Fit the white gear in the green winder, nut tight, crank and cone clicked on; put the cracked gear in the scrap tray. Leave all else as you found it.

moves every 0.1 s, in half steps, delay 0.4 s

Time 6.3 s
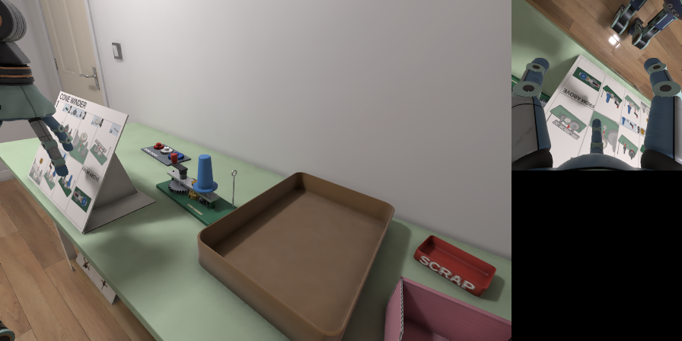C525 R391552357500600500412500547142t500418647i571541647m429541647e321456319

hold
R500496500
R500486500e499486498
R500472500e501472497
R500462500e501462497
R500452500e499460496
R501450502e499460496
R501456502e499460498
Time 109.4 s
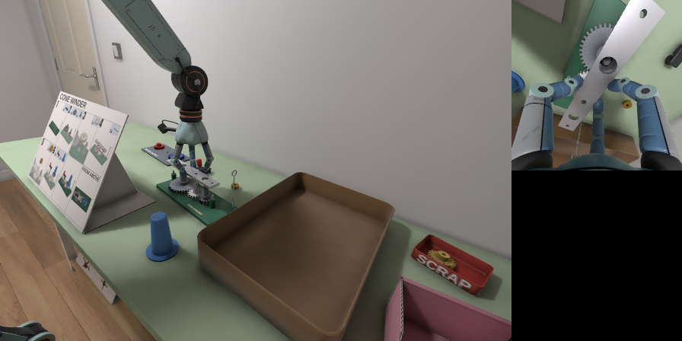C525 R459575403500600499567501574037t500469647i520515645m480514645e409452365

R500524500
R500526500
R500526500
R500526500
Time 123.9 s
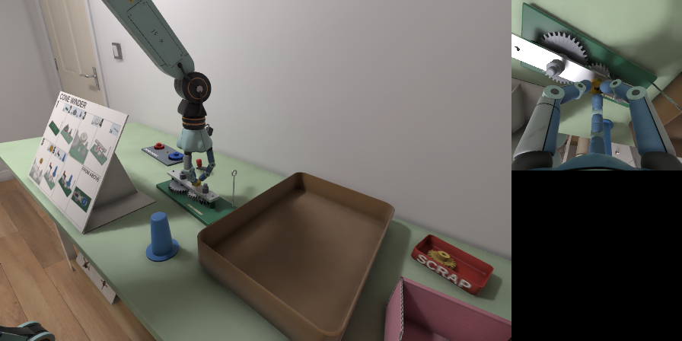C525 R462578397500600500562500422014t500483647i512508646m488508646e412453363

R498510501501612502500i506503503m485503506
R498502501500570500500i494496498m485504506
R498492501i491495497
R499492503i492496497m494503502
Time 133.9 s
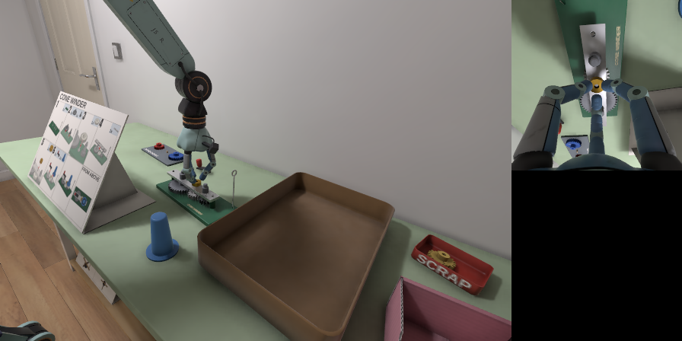C525 R462577397500600500405500469017t500484647i514508647m485508647e412453362

R499508498500618500500t500498501i499500500
R500508500500620500500
R500508500500620500500
R500508500500620500500t500498501
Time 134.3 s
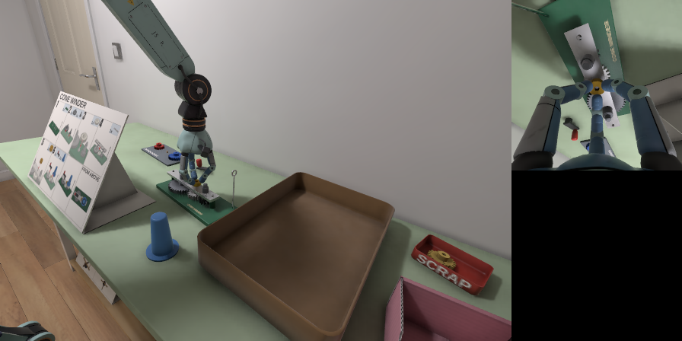C525 R462579397500600500401500511017t500485646i515508646m486509646e413454363

R500508500501620502500
R499508498501620502500t500498501i498500500m499498500
R499508498500620500500
R500508500500620500500
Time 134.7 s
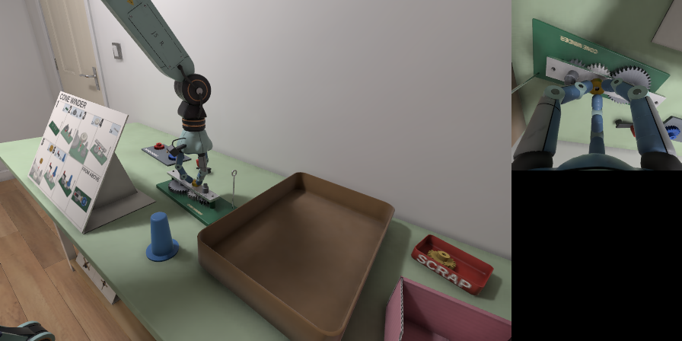C525 R462579397501600500437500578017t500484646i515508646m486509646e412454363

R500508500500622500500t500497501
R499508498500620500500
R499508498500620500500i498501501
R499508498500618500500
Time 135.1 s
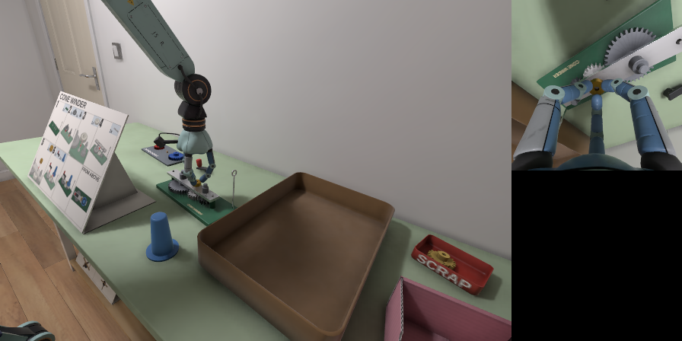C525 R462579397500600500533500594017t500484646i515508646m486508646e413454363

R499508498501620502500
R499508498501622502500
R499508498500620500500i499501500m501499501
R497508499498620501500t500499501
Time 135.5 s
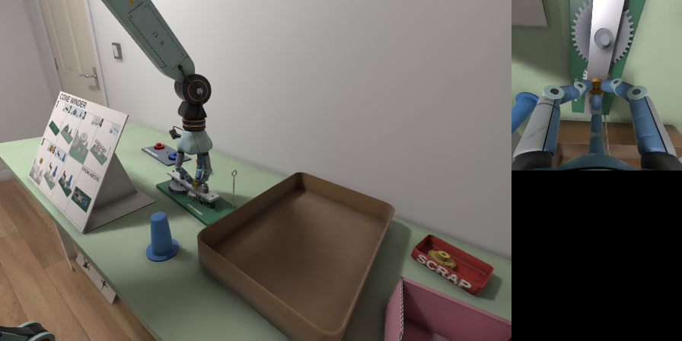C525 R462579397501600500594499534017t500483646i514508647m485508646e413454363

R497508499498620501500
R497508499500618500500
R498508501500620500500i499502500
R498508501500620500500m500499500
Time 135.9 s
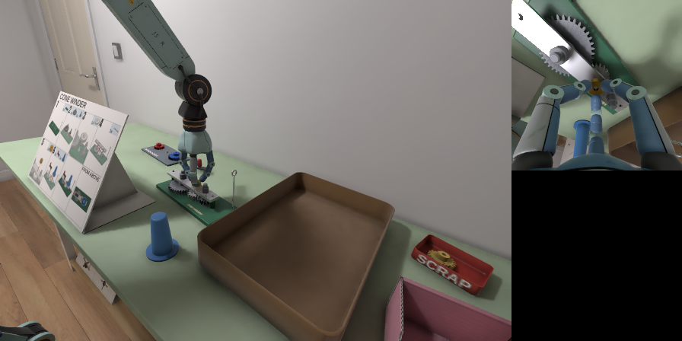C525 R462579397500600500585500447017t500483647i514508647m485508647e413454363

R500508500500620500500
R500508500500620500500
R500506500500614500500t500499501m500499499
R500498500500572500500
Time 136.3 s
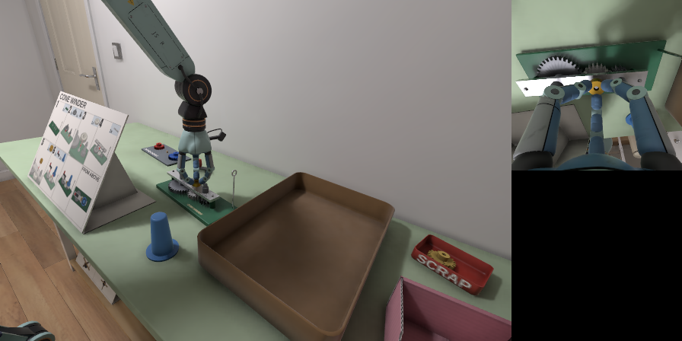C525 R462579397500600500512500401017t500483647i514508647m486508647e413454363

R500490500
R500490500500506500500
Rt500501499i500499500m500501500
Ri501499500
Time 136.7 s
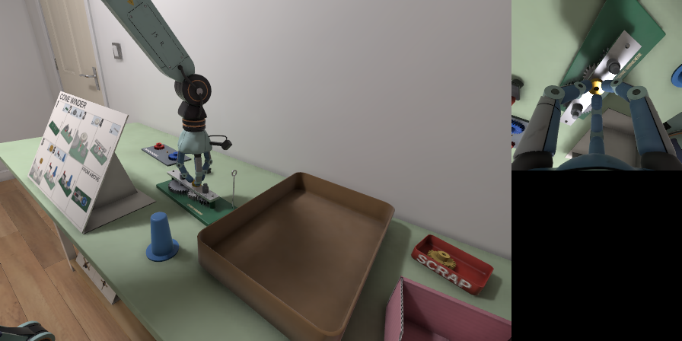C525 R462579397500600500440500420017t500483647i514508647m486508647e413454363

R500500500
R500500500498492501500
R500500500498450501500
R500500500500406500500
R500500500500388500500
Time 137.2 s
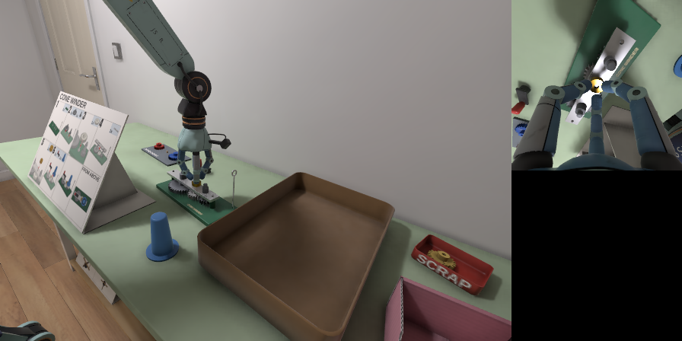C525 R462577397500600500431500427017t500483647i514509647m486508646e412453362

R500500500501386502500
R500500500501384502500
R500500500500382500500
R500500500500380500500
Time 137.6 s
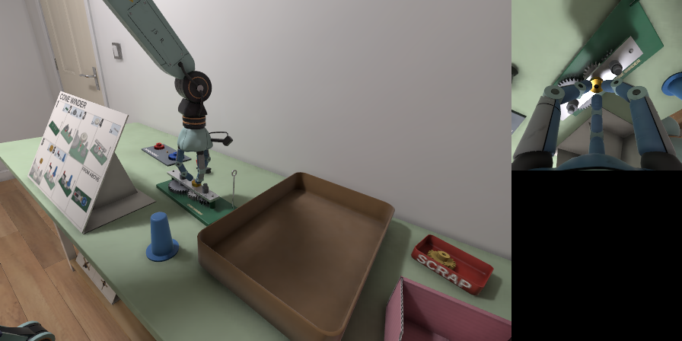C525 R462577397500600500463500407017t500483647i514509647m486508646e412453362

R500500500501384502500
R500500500501382502500
R500500500500382500500
R500500500500382500500
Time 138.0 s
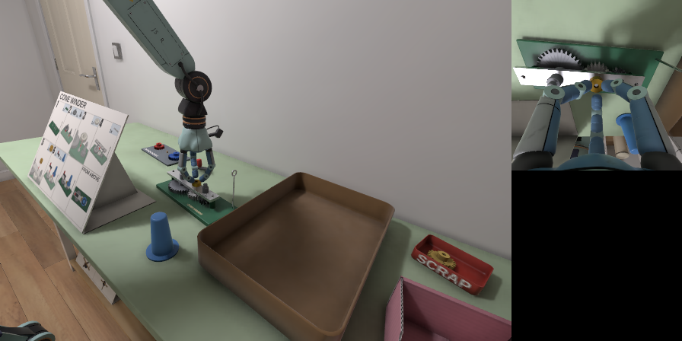C525 R462577397500600500549500413017t500483647i514509647m486508646e412453362

R500500500500384500500
R500502500500384500500
R500502500501382502500
R500500500501382502500
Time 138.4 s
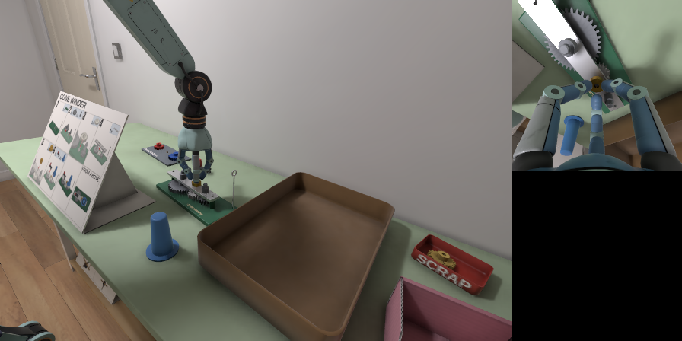C525 R462577397500600500599500484017t500483647i514509647m486508646e412453362

R500500500500382500500
R500500500500382500500
R500500500500382500500
R500500500500384500500
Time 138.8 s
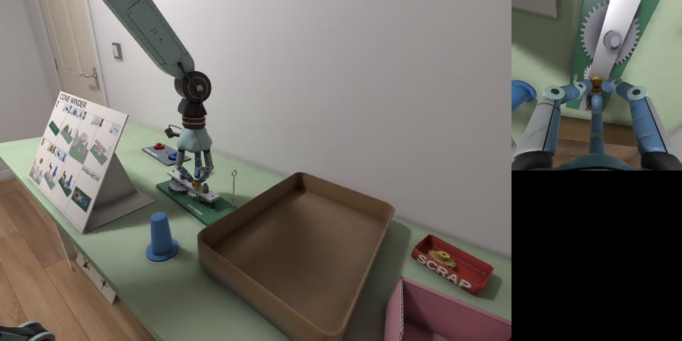C525 R462577397500600500574500567017t500483647i514509647m486508646e412453362

R500500500500382500500
R500500500500382500500
R500500500500384500500
R500500500500382500500
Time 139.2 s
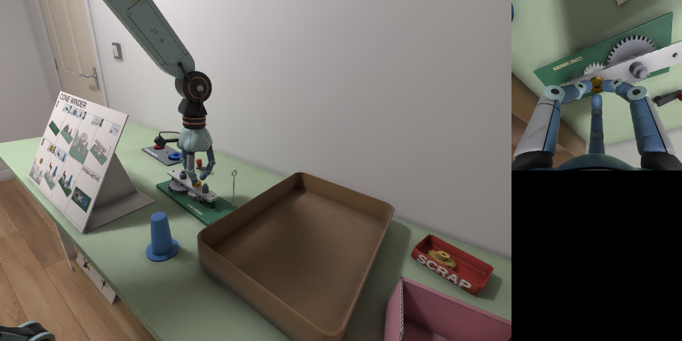C525 R462577397500600500494500600017t500483647i514509647m486508646e412453362

R500500500500382500500
R500500500500384500500
R500502500500390500500
R500512500500430500500
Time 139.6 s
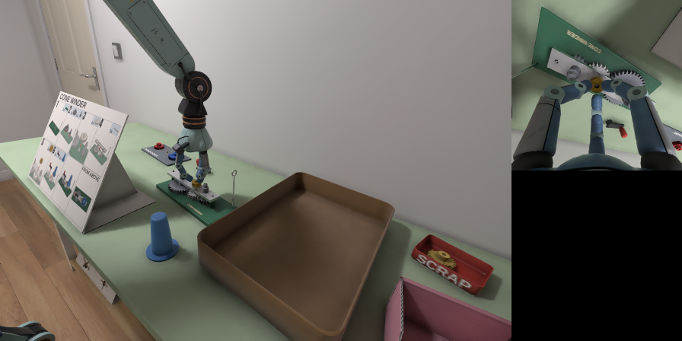C525 R462577397500600500426500567017t500483647i514509647m486508646e412453362

R500520500500484500500
R500514500500548500500
R500510500500596500500
R500510500499614498500i499500500
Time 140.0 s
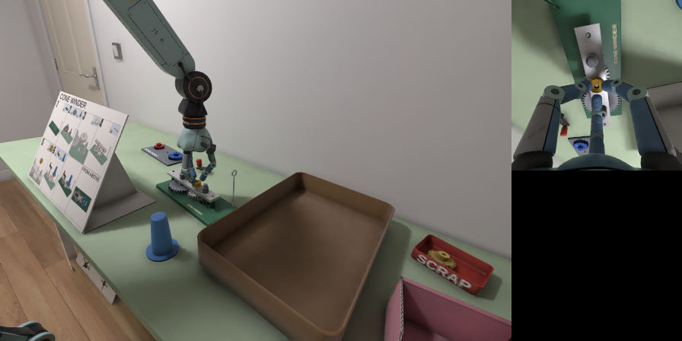C525 R462577397500600500403500475017t500483647i514509647m486508646e412453362

R499510498499620498500m498499502
R499508498500620500500m498498502
R499508498501620502500
R499510498499620503500m497498502
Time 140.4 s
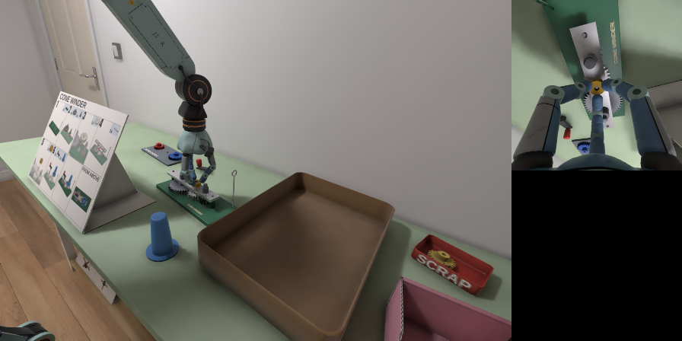C525 R462579397500600500400500500017t500483647i515508647m487509645e413454363

R499510498498620501500
R499510498498618501500i498501499m497498502
R499510498498618501500
R499510498499620503500m496499502
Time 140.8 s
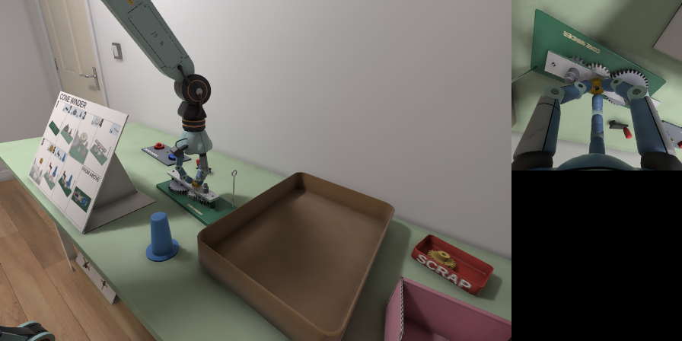C525 R462579397500600501438499578017t500483647i515508647m487509646e413454363

R499510498501622502500i498501500m496499503
R499510498500620500500t500501500
R497510499498620501500m495499503
R497510499501620502500
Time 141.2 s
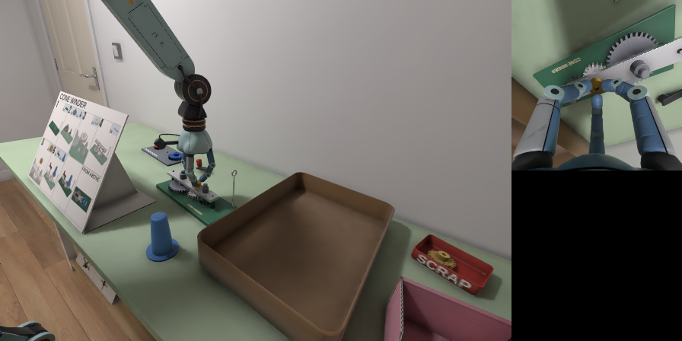C525 R462579397501600500521500598017t500483647i515508646m487508646e413454363

R497510499501620502500
R497510499501618502500m494499502
R498510501501618502500
R498510501500620500500i500499500
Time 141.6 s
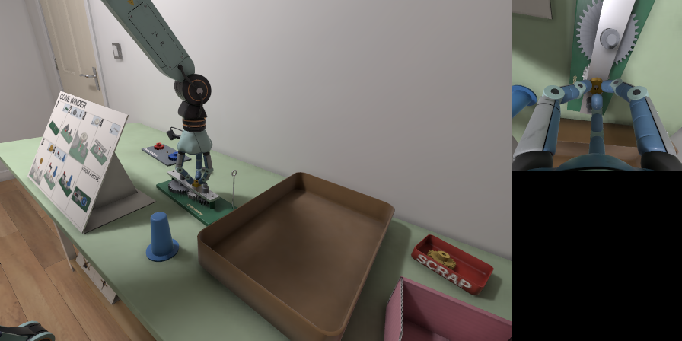C525 R463579397501600500590499544016t500483647i514509646m487508646e413454363

R498510501500620500500
R498510501500622500500t500502499i501499500
R498510501500620500500m494500502
R498510501502620499500i501499500
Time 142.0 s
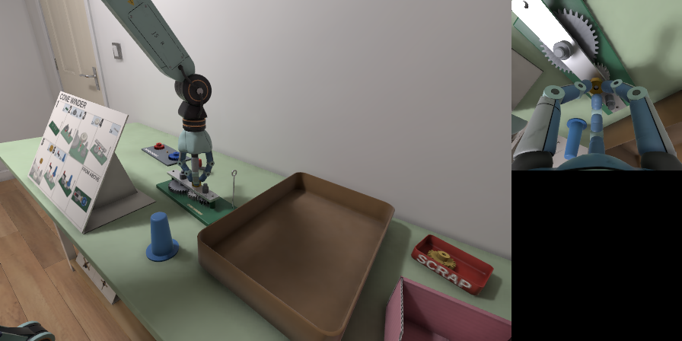C525 R462579397500600500590500457016t500483647i513509646m486508646e413454363

R500510500502620499500m494500503
R500508500500620500500
R501506502500614500500i501499501
R501498502500570500500t500501500
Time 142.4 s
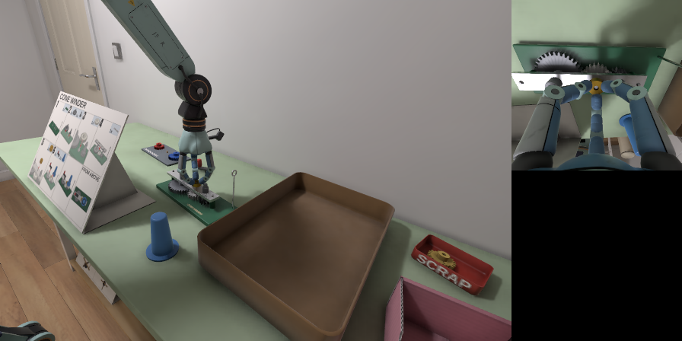C525 R462579397500600499534499406016t500483647i513509646m486508646e413454363

R500490500500524500500m493499503
R500490500t500499501i500500499m499500500
Rt500499500m504500498
Rt500499500
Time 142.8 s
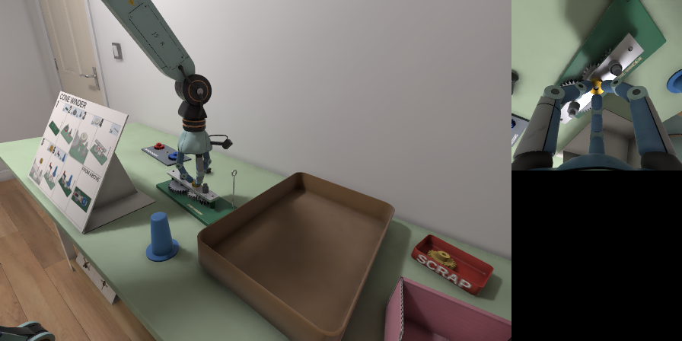C525 R462579397500600500440500420016t500484646i514508647m486508647e413454363

Ri500501500m504501498
R500500500500494500500
R500500500500454500500
R500500500500412500500
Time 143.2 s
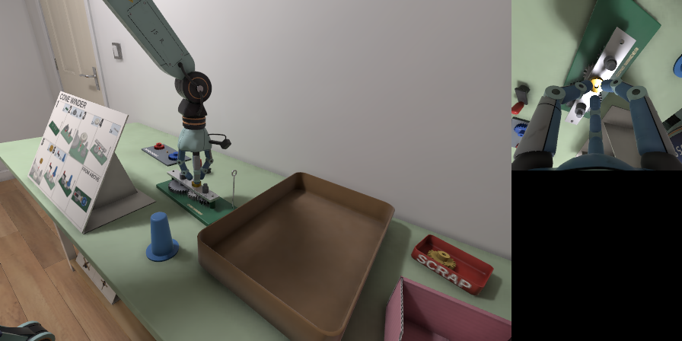C525 R462577397500600500432500427018t500484647i514508646m482508648e412453362

R500500500500394500500
R500500500500390500500
R500500500500390500500
R500502500500392500500
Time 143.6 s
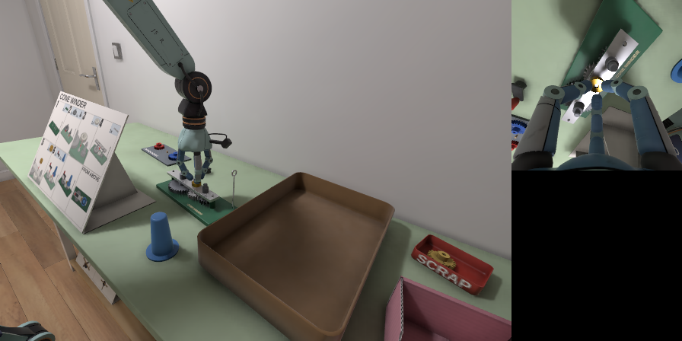C525 R462577397500600500443500418017t500484646i514508646m486508646e412453362

R500502500501390502500
R500500500501390502500
R500500500500392500500
R500500500500390500500
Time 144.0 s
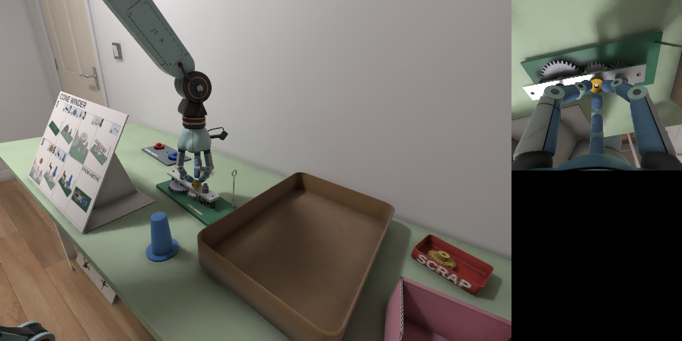C525 R462577397500600500522500402017t500484646i514508646m486509646e412453362

R500500500500392500500
R500500500500390500500
R500500500500392500500
R500500500501390502500
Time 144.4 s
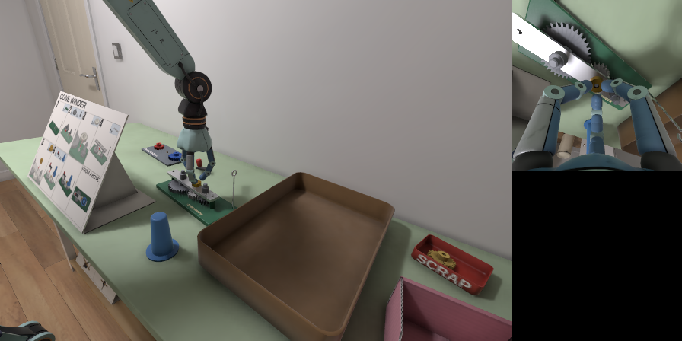C525 R462577397500600500588500452017t500484646i514508646m486509646e412453362

R500500500501390502500
R500502500500388500500
R500500500500390500500
R500500500500392500500
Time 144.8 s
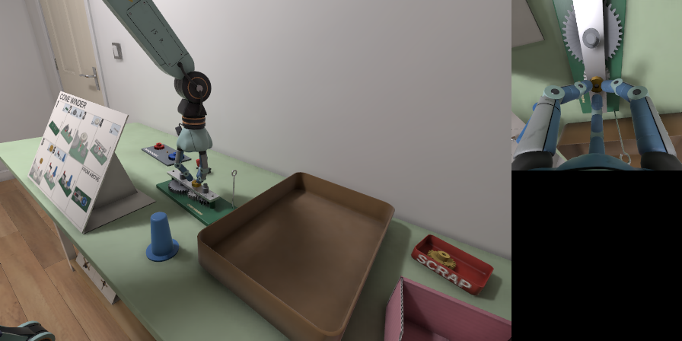C525 R462577397500600500595500532017t500484646i514508646m486509646e412453362

R502500499500392500500
R500500500500392500500
R500500500500390500500
R500500500500390500500
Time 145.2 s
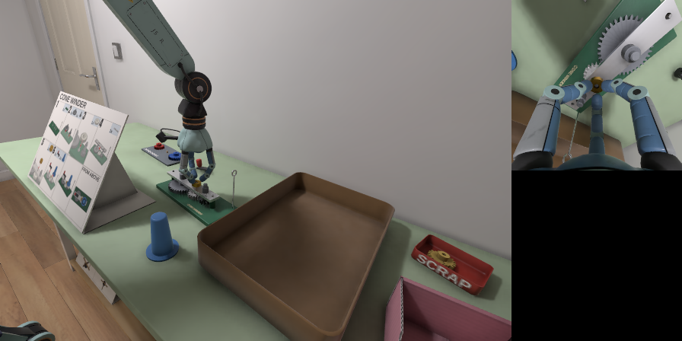C525 R462577397500600500538500592017t500484646i514508646m486509646e412453362

R500500500500390500500
R500500500500390500500
R500500500500390500500
R500502500500398500500
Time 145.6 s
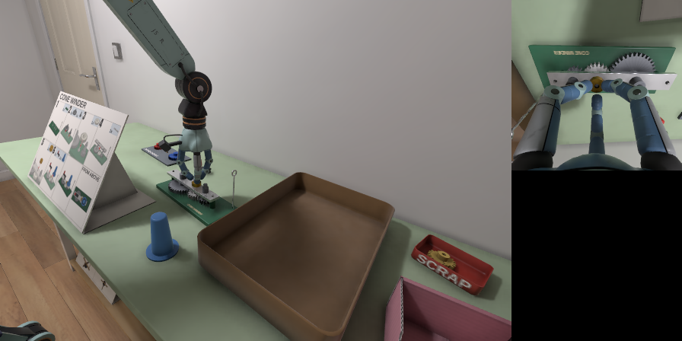C525 R462577397500600500457500590017t500484646i514508646m486509646e412453362

R500512500500438500500
R500520500500486500500
R500514500499544498500
R500510500499588498500m499499501
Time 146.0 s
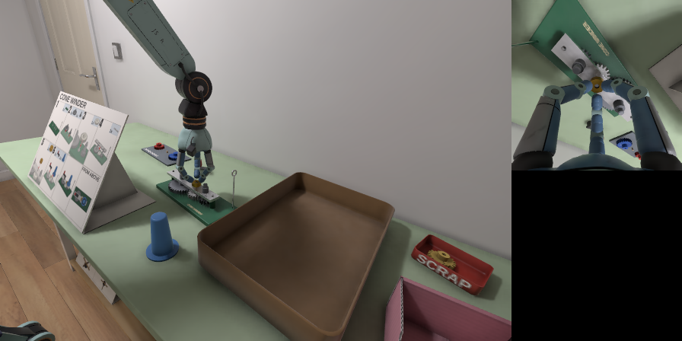C525 R462577397500600500404500528017t500484646i514508646m486509646e412453362

R500508500500608500500
R499508498500614500500
R499508498500612500500m498498502
R500508500500614500500i499501501m497498502
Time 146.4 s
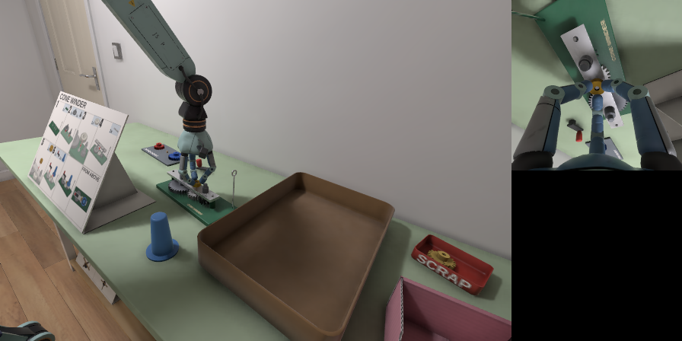C525 R462579397500600500400500507016t500484646i515508646m487509646e413454363

R500508500500614500500
R499510498499612503500
R499510498499612503500t500500501m496499502
R499510498500612500500
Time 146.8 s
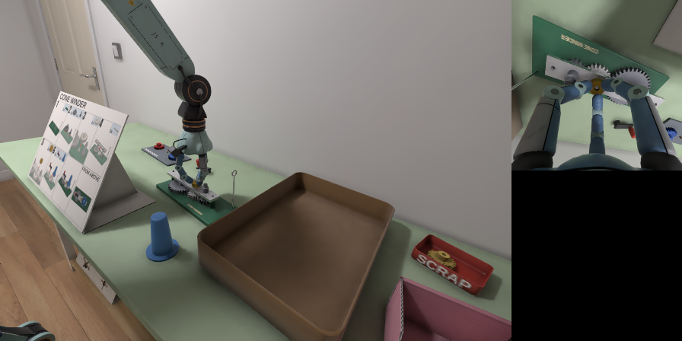C525 R462579397500600500443500582016t500484646i515508646m487509646e413454363

R499510498500612500500i499502500
R499510498500612500500
R500510500499614503500i499502500m496499501
R500510500501614502500
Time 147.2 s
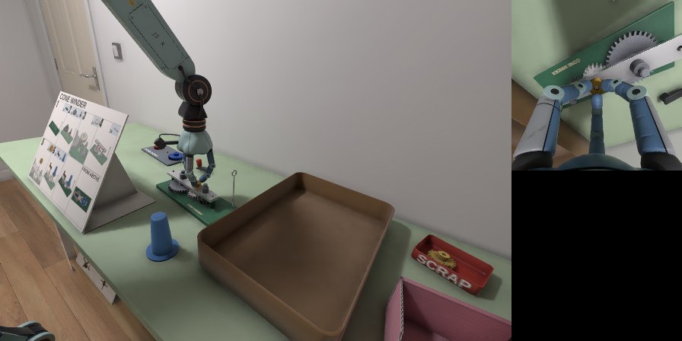C525 R462579397500600500524500597016t500483647i515507647m487508646e413454363

R499510498500614500500m495499501
R499508498500614500500t500500499m495499502
R500508500500612500500i498502500
R502508499500612500500
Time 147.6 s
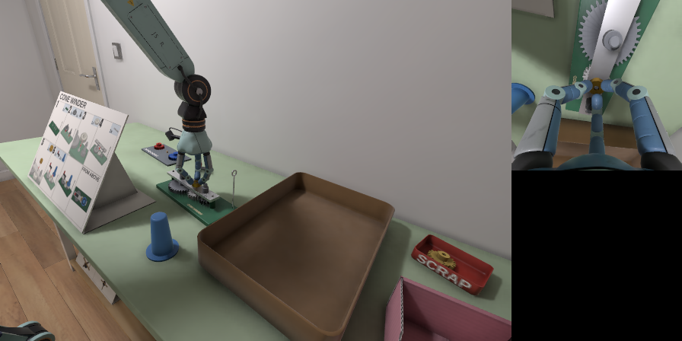C525 R462579397500600500588500547016t500484647i514508647m487508646e413454363

R499506498500612500500m501499500
R500504500500612500500m502499499
R501504497500614500500i497502500m503500499
R499504498500612500500t500501500i496503500m504498498
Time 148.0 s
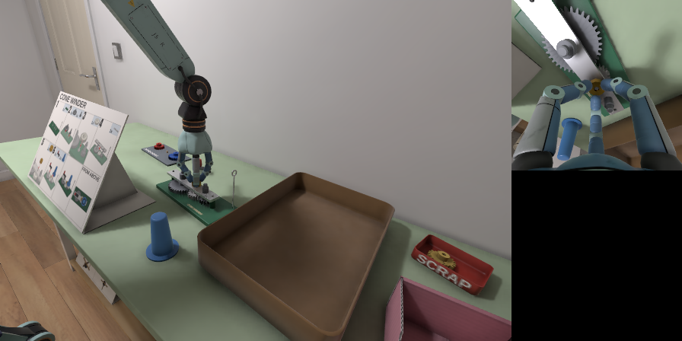C525 R462579397500600500594500465020t500483647i515507647m482508648e413454363

R499504498500610500500m504497498
R500504500498612501500t500502500i495501499m504497498
R499504498498614501500t500503499m504496498
R497504499500606500500t500502500m504495498
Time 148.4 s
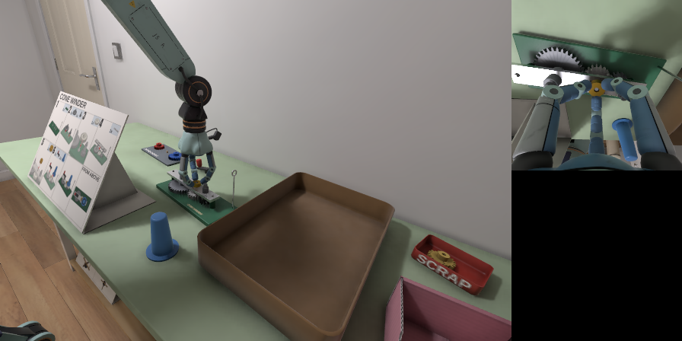C525 R462580397500600500536500407022t500482647i516508647m482511648e413454363

R497494499500566500500i494505499m504493498
R500486500500524500500t500503499i495502498m503492498
R500490500i497500498
Rt500500499i502498500m499501500
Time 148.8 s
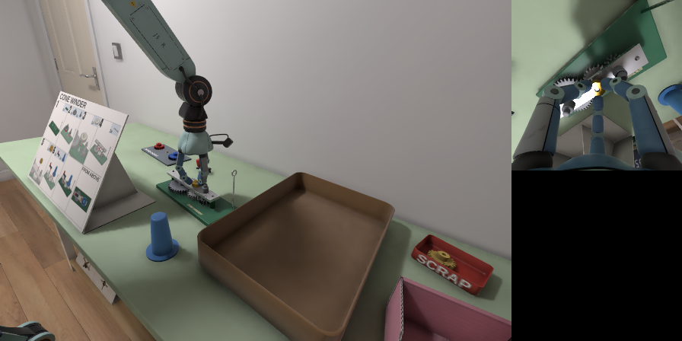C525 R463579397500600500465500406020t500483647i516506647m484512648e413454363

Rt500499500i504498501m498503501
R500500500i504498501
R500500500500492500500t500493501i507502501m494505501
R500500500501454502500t500489500i510505500m491506500
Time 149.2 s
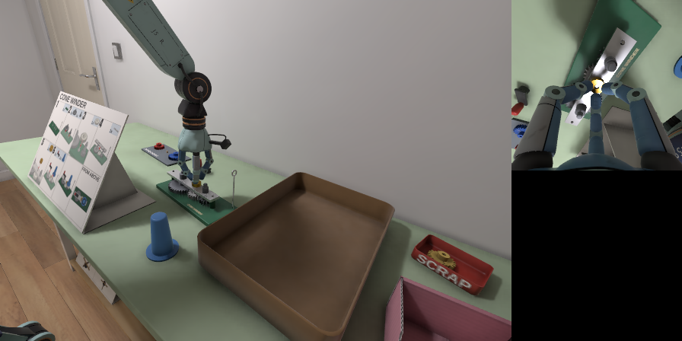C525 R462578397500600500432500427013t500485646i510511646m488505646e412453362

R500500500501410502500t500491500
R502502499500392500500t500495500
R500502500500388500500i502501500
R500502500500388500500
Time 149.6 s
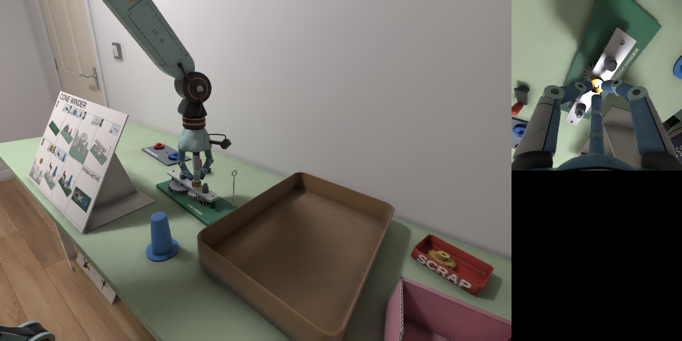C525 R462577397500600500433500426018t500483646i515509647m485508646e412453362

R500500500500388500500
R500500500500386500500
R500502500501388502500
R500502500501388502500
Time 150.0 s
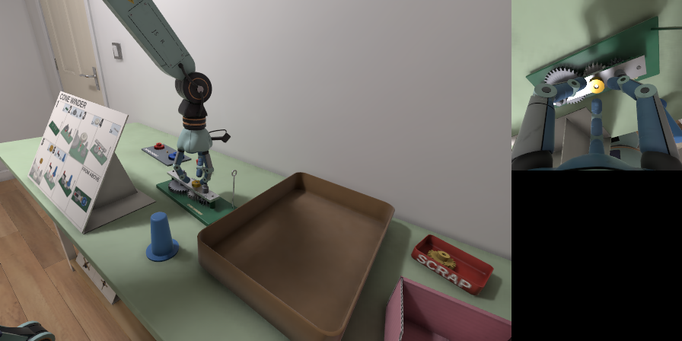C525 R462578397500600500503500400036t500474646i523513646m478513646e412453363

R500504500500394500500
R500514500500436500500
R500522500500478500500
R502516499
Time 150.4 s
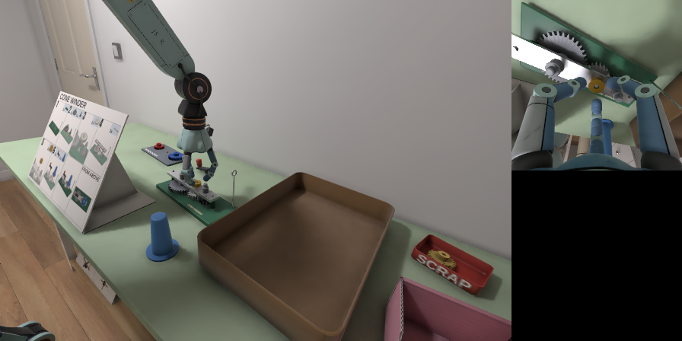C525 R462578397500600500577500437036t500474647i523513646m477513646e412453363

hold
hold
hold
Rt500511500i490494500m510494500
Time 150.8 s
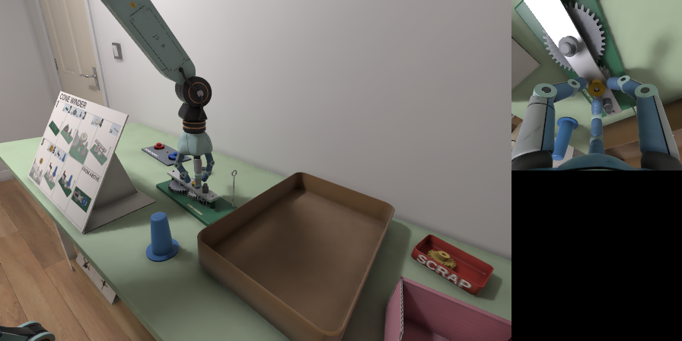C525 R462581397500600500598500482036t500474647i523513646m477513646e413455363

Rt500507498i491495497m509495497
Rt500504500i497498500m503498500
Rt500499500m501499500
R500500500t500513495i485491493m514492494
Rt500525487i471483481m528484481
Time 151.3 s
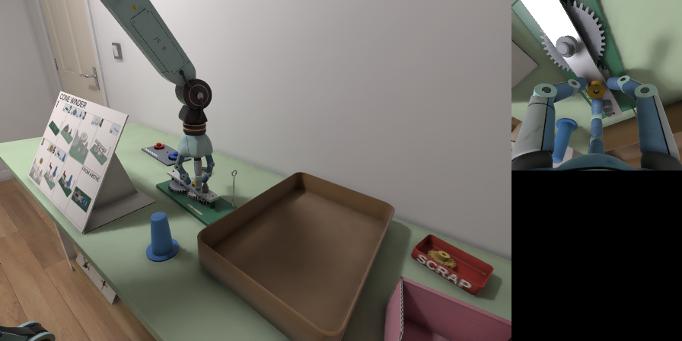C525 R462581397500600500598500482033t500476647i521513647m479512646e414455363

Rt500528484i468481476m531482477
Rt500522488i474485482m525485482
Rm525485483
Ri475484483
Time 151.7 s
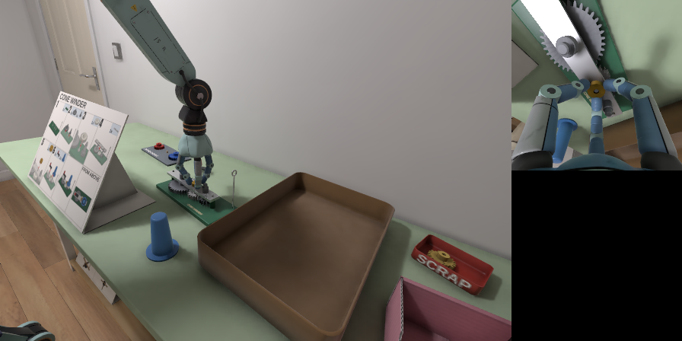C525 R462581397500600500598500482022t500480646i516510646m485509646e414455363

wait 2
R500500500500520500500
R500500500500542500500
R500498500500546500500
R500498500500542500500t500523488i472485481m524482482
R501500502500536500500t500526485i468484476m525479478
R501500502500530500500t500528483i464484473m527477475
